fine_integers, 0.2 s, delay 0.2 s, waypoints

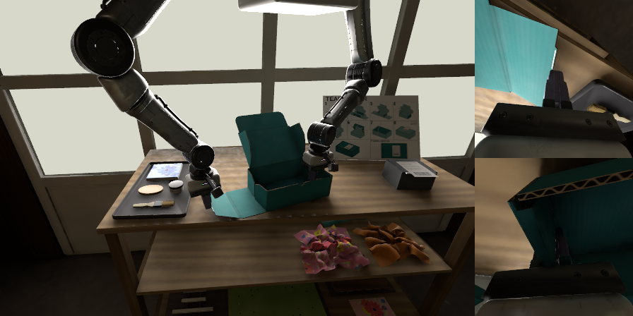R -71 -84 32, 0 0 -100, 18 98 0, 9. L 2 323 34, -1 -7 -100, 18 98 -7, 0. Base. Camera -580 548 480, 78 -46 -43, -51 -86 -2
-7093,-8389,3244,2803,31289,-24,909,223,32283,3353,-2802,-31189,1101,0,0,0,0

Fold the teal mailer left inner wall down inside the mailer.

-7075,-8465,2855,2809,31305,-18,21,-432,28954,6410,-2796,-31044,2372,0,21,5,-7
